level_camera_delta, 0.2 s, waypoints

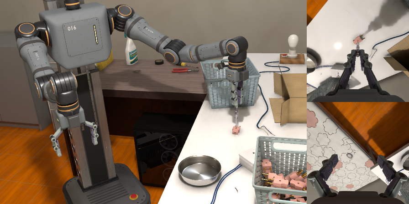R -302 615 1008, 0 100 0, 89 0 45, 106. L 277 658 1354, 0 100 0, 80 -1 60, 11. Camera 806, -4 42 91, 100 9 0

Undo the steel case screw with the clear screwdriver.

R501500500 L501505502499429500491
